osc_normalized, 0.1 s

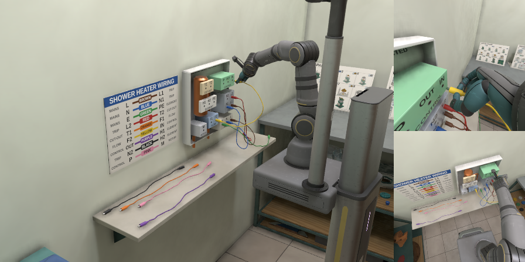R 521 -220 347, 64 4 -77, 7 -100 0, 2, tips 15 28 90, 15 47 93, 6 38 52. Base. Camera -510 1363 835, 59 -72 -37, -77 -63 1

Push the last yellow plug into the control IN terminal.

[0.012, 0.000, 0.001, 0.005, -0.005, 0.000, 1.00, 0.000, 0.000, 0.000, 0.000, 0.000, 0.000, 0.000, 0.000, 0.000, 0.000, 0.000, 0.000]
